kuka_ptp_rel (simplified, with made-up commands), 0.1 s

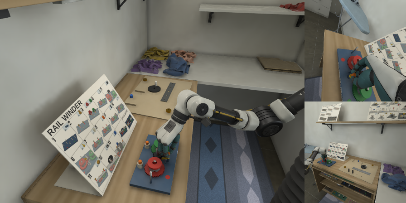R joints 34 12 83 26 -83 -25, 594 -272 64, -3 -2 -100, 90 43 -3, 5, tips 14 37 124, 23 57 125, 6 57 125, -10 43 56, -22 42 51. Torso joints 345. Base. Camera 771 230 642, -18 -82 -54, -98 21 0

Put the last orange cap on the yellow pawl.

PTP_REL {A1 -0.03, A2 -0.08, A3 0.02, A4 -0.08, A5 0.03, A6 0.01}
GRIP(0.2)
